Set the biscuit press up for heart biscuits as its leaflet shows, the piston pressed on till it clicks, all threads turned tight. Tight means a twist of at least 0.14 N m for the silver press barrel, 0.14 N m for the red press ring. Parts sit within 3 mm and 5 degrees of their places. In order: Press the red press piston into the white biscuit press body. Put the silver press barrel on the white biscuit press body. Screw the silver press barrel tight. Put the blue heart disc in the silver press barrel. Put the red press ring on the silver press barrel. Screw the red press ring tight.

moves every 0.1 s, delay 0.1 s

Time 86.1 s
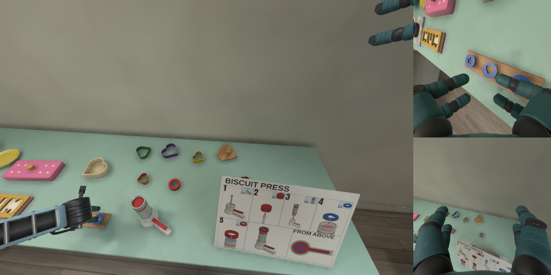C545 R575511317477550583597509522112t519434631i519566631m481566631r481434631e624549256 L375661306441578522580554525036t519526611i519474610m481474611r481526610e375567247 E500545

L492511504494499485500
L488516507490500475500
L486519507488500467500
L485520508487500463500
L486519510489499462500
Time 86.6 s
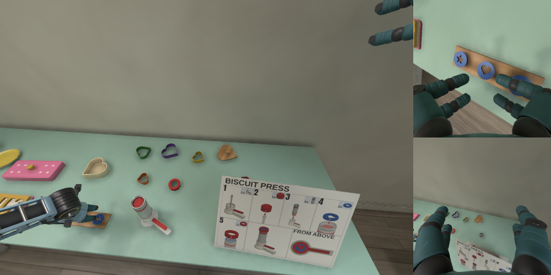C545 R575511317477550583597509522112t519434631i519566631m481566631r481434631e624549256 L372667307462592511591535520036t519526611i519474610m481474611r481526610e375566246 E500545

L489518510491499467500
L493517508494499474500
L497512505497500483500e506510515
hold
hold
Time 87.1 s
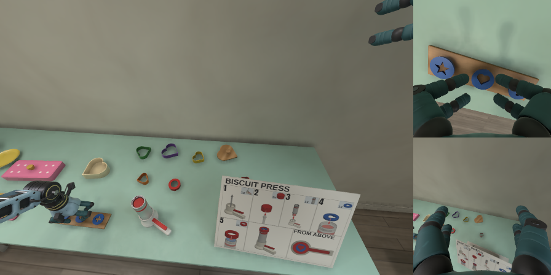C545 R575511317477550583597509522112t519434631i519566631m481566631r481434631e624549256 L369675310499600500598501519036t519526611i519474610m481474611r481526610e377570251 E500545

hold
hold
hold
L501505499
L501511498499500500500t500497499i500504499m500503499r500496499
L501513498
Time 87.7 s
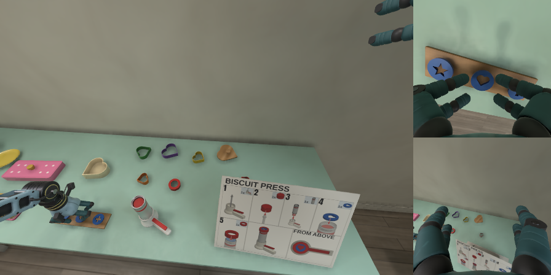C545 R575511317477550583597509522112t519434631i519566631m481566631r481434631e624549256 L369675310500600500598500518036t519526611i519474610m481474611r481526610e377570253 E500545

L501512498t500497499m500503499
L501508499t500496499i500505499m500503499r500496499
Lt500494499i500506499m500506499r500494499
hold
Lt500495500i500505500m500505500r500495500
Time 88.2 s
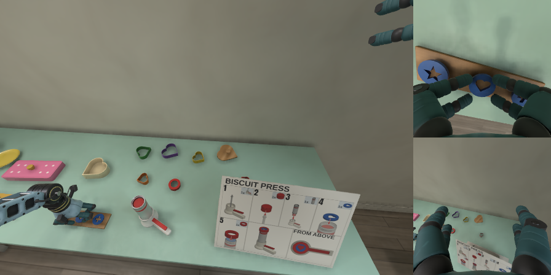C545 R575511317477550583597509522112t519434631i519566631m481566631r481434631e624549256 L369679309500600499598500518023t519520609i519481609m481479609r481520609e378572254 E500545

Lt500495500i500505500m500505500r500495500
Lt500501500i500501500m500503500r500500499
Lt500498499i500503498m500503498r500497498
Lt500497497i500505496m500505496r500495496
Lt500497498i500503497m500503497r500496497
Li500503498r500496498
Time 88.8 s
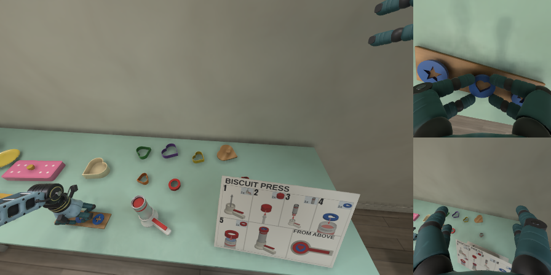C545 R575511317477550583597509522112t519434631i519566631m481566631r481434631e624549256 L369679309500600499598500518020t519518609i519482609m481482609r481518609e378572254 E500545

Lt500498499m500503498
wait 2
L500491499
L502482499500501499500
L509468500501502499500
L518457499500504500500
L533451499500507500500i500504498m500504498
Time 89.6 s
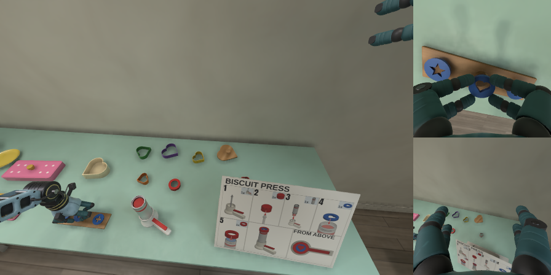C545 R575511317477550583597509522112t519434631i519566631m481566631r481434631e624549256 L370674309500600500599500517020t519518609i519482609m481481609r481518609e377570252 E500545

L545448499500509500500r500496498
L555450499500511500500t500497498i500505497m500505497
L561453499500512500500
L565457499499513499500
L567459500499514499500
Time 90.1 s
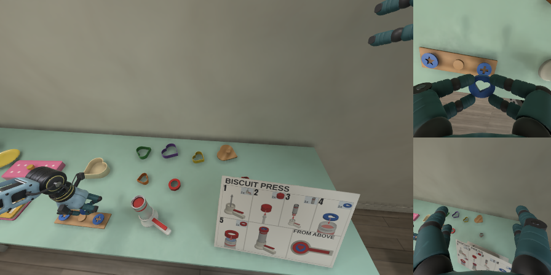C545 R575511317477550583597509522112t519434631i519566631m481566631r481434631e624549256 L388655310500600501600500505020t519518609i519482609m481482609r481518609e374561246 E500545

L568462500499514499500
L569463500500514499500
L570465499500514500500
L571467499500513500500
L570471499500512500500
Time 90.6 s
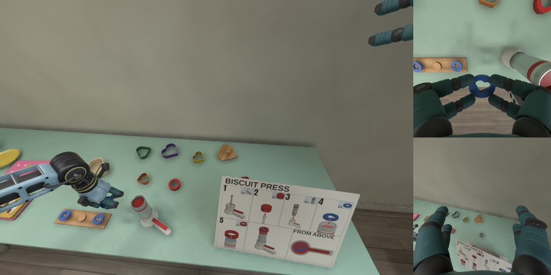C545 R575511317477550583597509522112t519434631i519566631m481566631r481434631e624549256 L414641310500600501599500486020t519518609i519482609m481482609r481518609e374561248 E500545

L566476499500510499500
L555486499500507499500e514512533
L543496499500505499500
L528505499
L515511499500502500500i500504498m500504498
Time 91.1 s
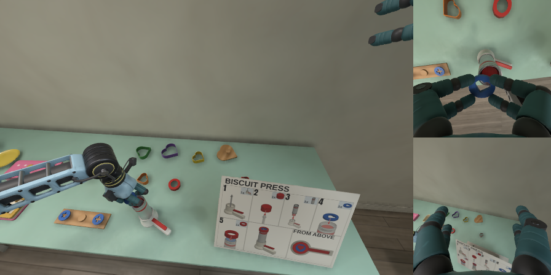C545 R575511317477550583597509522112t519434631i519566631m481566631r481434631e624549256 L437634310500600501597500475020t519518609i519482609m481482609r481518609e378566260 E500545

L506510499t500498499i500503499m500503498
hold
hold
Lr500497498
hold
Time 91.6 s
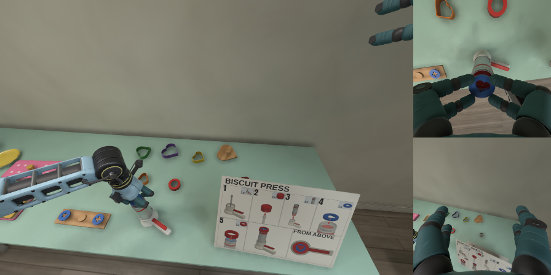C545 R575511317477550583597509522112t519434631i519566631m481566631r481434631e624549256 L439637310500600501597500474020t519518609i519482609m481481609r481518609e380568263 E500545

L500500499
L500501499
L500505499
L501509499499500500500
L500511499
L500510499
L500508499
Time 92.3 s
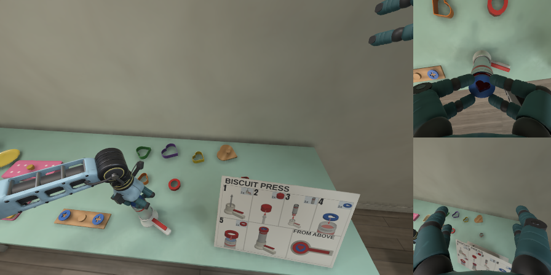C545 R575511317477550583597509522112t519434631i519566631m481566631r481434631e624549256 L439640310500600500597500474020t519518609i519482609m481481609r481518609e381569263 E500545

hold
L500503499
hold
Li500504498m500504498r500496498
hold
Lt500497499i500505498m500505498
hold
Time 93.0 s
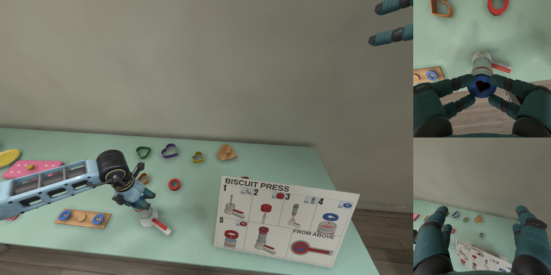C545 R575511317477550583597509522112t519434631i519566631m481566631r481434631e624549256 L439641310500600500597500474020t519518609i519482609m481482609r481518609e381570264 E500545

Lt500498499i500503498m500504498
Lt500499499i500501499m500501499r500499499
L500500499t500501500i500499500m500499500r500501500
Lt500504500i500497500m500496500r500504500
L500499499t500505500i500495500m500495500r500505500
L500494499
L500487498r500503500
L500477499t500501500
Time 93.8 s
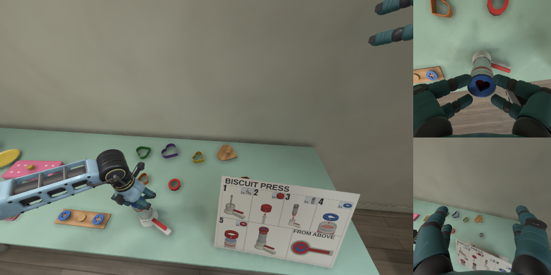C545 R575511317477550583597509522112t519434631i519566631m481566631r481434631e624549256 L440640310500600500597500474029t519523609i519477609m481477609r481523609e381569263 E500545

L500470499
L499474499
hold
hold
hold
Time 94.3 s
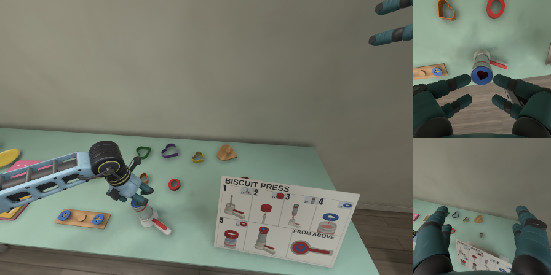C545 R575511317477550583597509522112t519434631i519566631m481566631r481434631e624549256 L439632310500600500597500474030t519523609i519477609m481477609r481523609e380567263 E500545

hold
L500499499
Lt500501501i500499501m500500501
Lt500505507i500495507m500495507r500505507
Lt500517517i500482518m500482518r500518518
Lt500531520i500467521m500467521r500533521
Lt500534514i500467515m500467515r500533515
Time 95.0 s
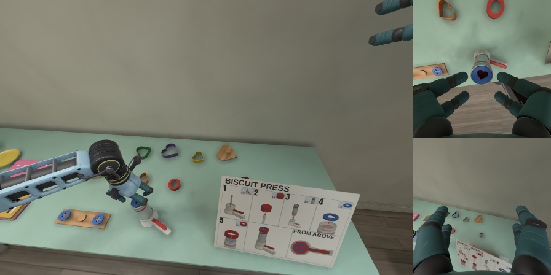C545 R575511317477550583597509522112t519434631i519566631m481566631r481434631e624549256 L439632310500600500597500474052t519535622i519466621m481466621r481533621e380567263 E500545

Lt500522506i500473506m500473506r500527506
Lt500512501
hold
hold
L504507509503498496500t500495500i500506500m500506500r500494500
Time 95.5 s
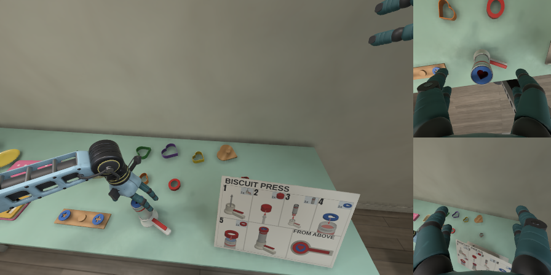C545 R575511317477550583597509522112t519434631i519566631m481566631r481434631e624549256 L439632310500600500597500474112t519566631i519434631m481434631r481566631e380567263 E500545

L509516521505496492500t500488500i500512500m500512500r500488500
L514526534510491485500i500511500r500488500
L518533544513488478500t500490499i500511499m500510499r500489499
L520538549516484472500t500490499i500511499m500510499r500489499
L521540551517483468500t500490500i500511500m500511500r500489500
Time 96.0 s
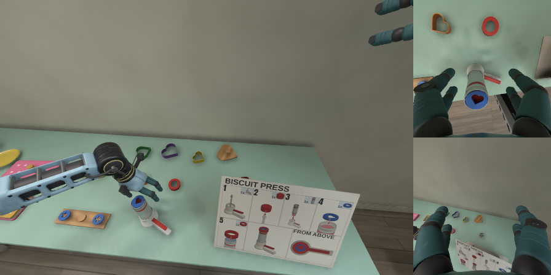C545 R575511317477550583597509522112t519434631i519566631m481566631r481434631e624549256 L444640320515598509597486482088t519551631i519448631m481447631r481552631e381570264 E500545

L520542551517483467500t500498500i500504500m500504500r500496500
L519542550516484467500t500494500i500510500m500510500r500490500
L516540543513486473500t500499500i500502500m500502500r500498500
L512536534510489480500t500494500i500507500m500507500r500493500
L507525522507493488500t500499500i500499500m500499500r500501500
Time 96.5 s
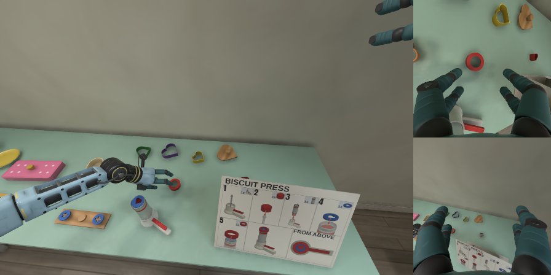C545 R575511317477550583597509522112t519434631i519566631m481566631r481434631e624549256 L454656341550580533586448496068t519543631i519458631m481458631r481541631e387581265 E500545

Lm500499500
Lm500499500
Lt500501500
hold
hold
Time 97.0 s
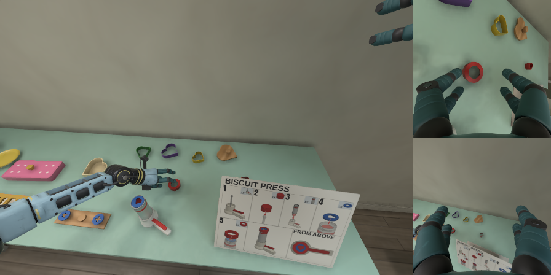C545 R575511317477550583597509522112t519434631i519566631m481566631r481434631e624549256 L455660344553576537583444497068t519542631i519458631m481458631r481542631e388584265 E500545

L504505502495500506500
L508510505490500513500
L512514508484500522500
L514516509480500528500
L514517510478500533500
L513518510477500535500
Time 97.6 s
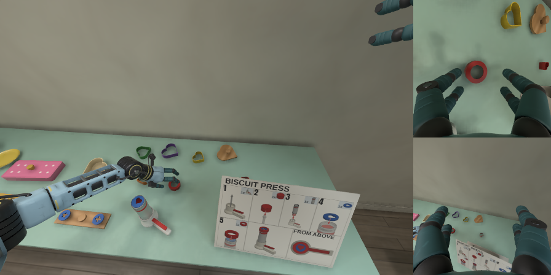C545 R575511317477550583597509522112t519434631i519566631m481566631r481434631e624549256 L458664346539588526591459503069t519542631i519457631m481458631r481542631e396586274 E500545

L511518507480500531500
L508516505484500525500
L505511502490500516500
L502505500495500509500
hold
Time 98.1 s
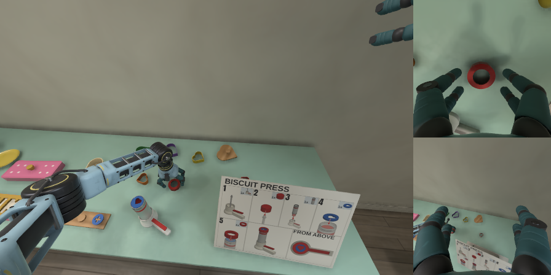C545 R575511317477550583597509522112t519434631i519566631m481566631r481434631e624549255 L460672348504600502600496509069t519542631i519457631m481458631r481542631e417587289 E500545

hold
L499500499
hold
hold
L499507499t500495500i500505500m500505500r500495500
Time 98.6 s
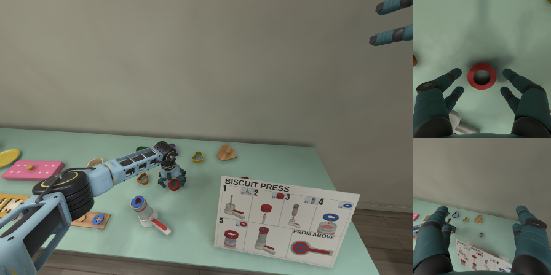C545 R575511317477550583597509522112t519434631i519566631m481566631r481434631e624549255 L461672348501600500600499509069t519542631i519457631m481458631r481542631e420587290 E500545

L499513498500500501500
L499516498t500495500i500505500m500505500r500495500
L499514499t500495500i500505500m500505500r500495500
L499509499t500495500i500505500m500505500r500495500
L499505499t500495500i500505500m500505500r500495500
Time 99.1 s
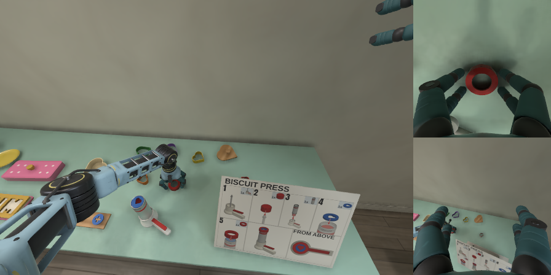C545 R575511317477550583597509522112t519434631i519566631m481566631r481434631e624549255 L461677348500600500600500509056t519536631i519463631m481464631r481536631e423588290 E500545

Lt500495500i500505500m500505500r500495500
Lt500495500i500505500m500505500r500495500
Lt500495500i500505500m500505500r500495500
Lt500495500i500505500m500505500r500495500
Lt500499500i500501500m500501500r500499500
Lt500495498i500509498m500509498r500492498
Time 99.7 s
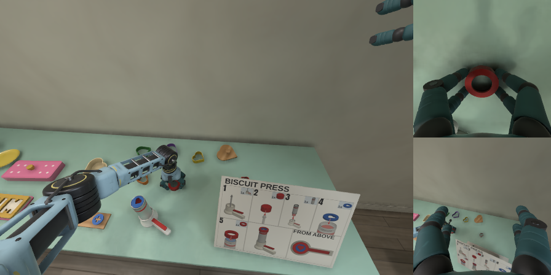C545 R575511317477550583597509522112t519434631i519566631m481566631r481434631e624549255 L461678348500600500600500509043t519529631i519469631m481469631r481530631e424589290 E500545

Lt500490497i500517496m500517496r500484496
Lt500486496i500521494m500522494r500479494
hold
Lr500481495
L499498499
L499490499500498500500
L499480499500494500500
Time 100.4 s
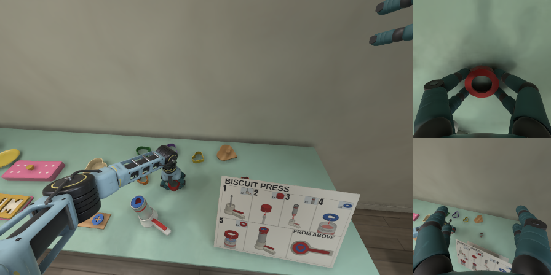C545 R575511317477550583597509522112t519434631i519566631m481566631r481434631e624549255 L460678348500600500600500509040t519527630i519471631m481471631r481528631e423589290 E500545

L498467497500482500500
L497456495500468500500
L495451492500454500500
L493449489500445500500
L491452486500440500500
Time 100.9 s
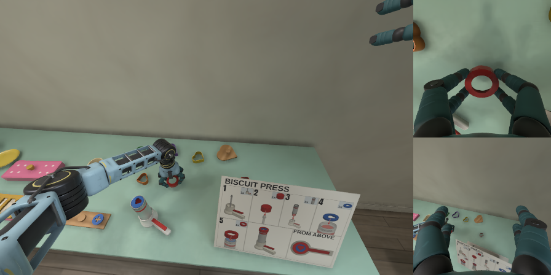C545 R575511317477550583597509522112t519434631i519566631m481566631r481434631e624549255 L460666347500600501594500535040t519527630i519471631m481471631r481528631e416585289 E500545

L490455483499438500500e472486492
L489459480499437500500
L488462478499436500500
L487465476499436500500
L486467475499436500500
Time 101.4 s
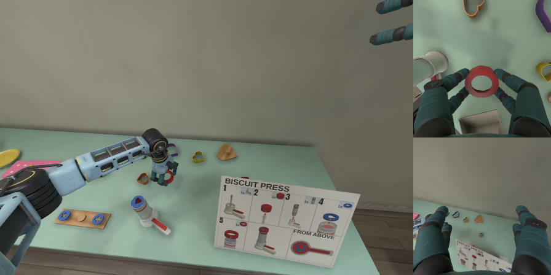C545 R575511317477550583597509522112t519434631i519566631m481566631r481434631e624549256 L456647340500600501532499595040t519527630i519471631m481471631r481528631e403579285 E500545

L485470473499436500500
L484471472499435500500
L483473470499435500500
L482474469499436500500
L481475467499436500500
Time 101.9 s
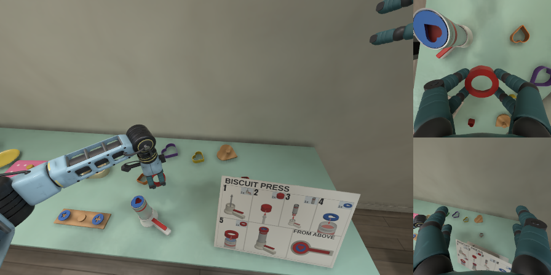C545 R575511317477550583597509522112t519434631i519566631m481566631r481434631e624549256 L452637332500600501457499590040t519527630i519471631m481471631r481528631e395577279 E500545

L480476464499437500500
L478476460499437500500
L476479458499439500500
L478488461499447500500
L481498467499458499500
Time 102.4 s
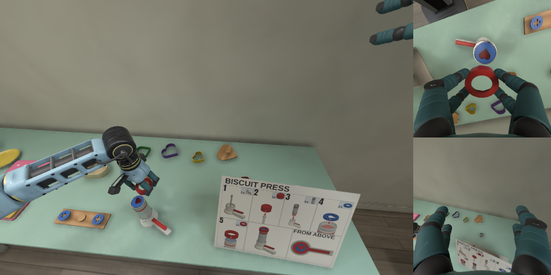C545 R575511317477550583597509522112t519434631i519566631m481566631r481434631e624549256 L444628318500600501404499529040t519527630i519471631m481471631r481528631e385574268 E500545

L488504477499473499500
hold
L497502494499494500500
hold
hold
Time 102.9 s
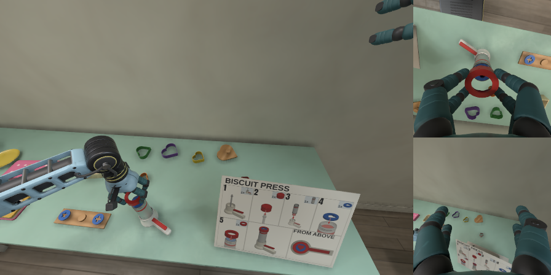C545 R575511317477550583597509522112t519434631i519566631m481566631r481434631e624549256 L439628310500600501400501492040t519527630i519471631m481471631r481528631e380571261 E500545

hold
L500510499t499486496i501523493m501524492r501478493
L500519499t499482495i501528490m501529489r501473490
L500524499i501529490r501472490
L500522499t500482495m501529489
